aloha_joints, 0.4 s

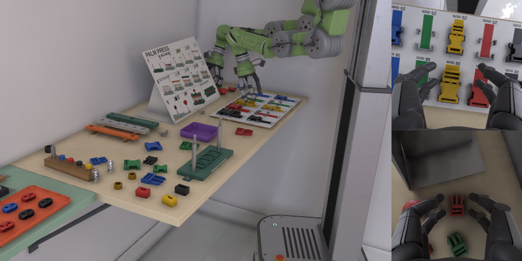R joints 40 -3 64 24 61 -106 29, 503 -403 32, 27 36 -89, 80 -60 0, 45, tips 18 -31 146, 18 30 147, -18 31 146, -18 -31 147. L joints -53 7 59 25 63 -136 -1, 296 -176 62, -33 10 -94, 29 96 0, 79, tips 19 48 146, 18 -47 147, -18 -47 147, -18 47 147. Torso joints 746. Base. Camera 412 1773 657, 6 -93 -37, -100 -8 4
[-0.925, 0.119, 1.038, 0.429, 1.107, -2.371, -0.013, 0.63, 0.019, 0.048, 0.146, 0.018, -0.047, 0.147, -0.018, -0.047, 0.147, -0.018, 0.047, 0.147, 0.695, -0.046, 1.125, 0.422, 1.057, -1.855, 0.511, 0.36, 0.018, -0.031, 0.146, 0.018, 0.030, 0.147, -0.018, 0.031, 0.146, -0.018, -0.031, 0.147, 0.746, 0.000, 0.000, 0.000]

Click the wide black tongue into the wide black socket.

[-0.777, -0.263, 1.262, 0.694, 0.960, -2.209, 0.384, 0.79, 0.019, 0.057, 0.146, 0.018, -0.058, 0.147, -0.018, -0.058, 0.147, -0.018, 0.057, 0.146, 0.697, -0.167, 1.265, 0.499, 1.053, -2.049, 0.494, 0.29, 0.018, -0.027, 0.146, 0.018, 0.025, 0.147, -0.018, 0.027, 0.146, -0.018, -0.026, 0.147, 0.749, 0.000, 0.000, 0.000]
